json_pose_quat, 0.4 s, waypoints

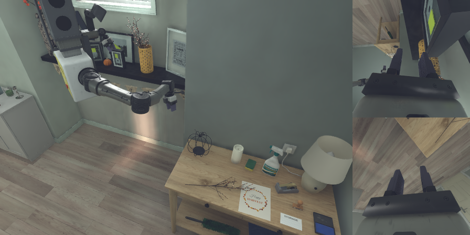R 483 -441 483, 3 -19 -98, 3 -98 19, 40. L 429 541 619, 28 -41 -87, 93 35 13, 40. Base. Camera -175 -1508 1380, 43 66 -62, 84 -55 0
{"right": {"position": [0.483, -0.441, 0.483], "rotation": [0.095, 0.995, 0.016, 0.014], "gripper": 0.040}, "left": {"position": [0.429, 0.541, 0.619], "rotation": [0.242, 0.562, 0.786, -0.089], "gripper": 0.040}, "base": [0.000, 0.000, 0.000]}

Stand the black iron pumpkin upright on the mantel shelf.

{"right": {"position": [0.462, -0.499, 0.386], "rotation": [0.149, 0.981, -0.124, -0.010]}, "left": {"position": [0.404, 0.397, 0.591], "rotation": [0.238, 0.728, 0.642, -0.029]}}
